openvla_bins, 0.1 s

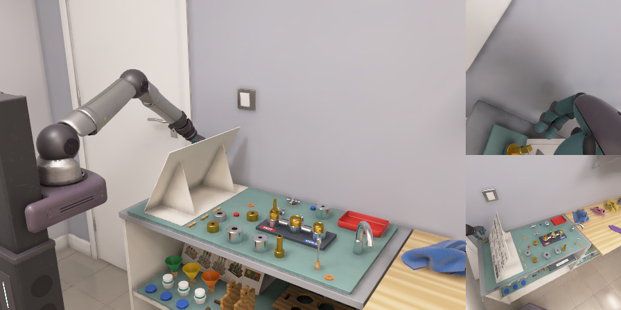R -133 28 1903, 8 97 22, 77 -20 60, 38, tips 15 21 125, 24 73 125, 6 73 125, -10 40 66, -21 39 59. Base. Camera 724, -1 -95 -32

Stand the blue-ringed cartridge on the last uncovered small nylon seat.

128 128 128 128 128 128 100 128 128 128 128 128 128 128 128 128 128 128 128 128 128 128 128 128 128
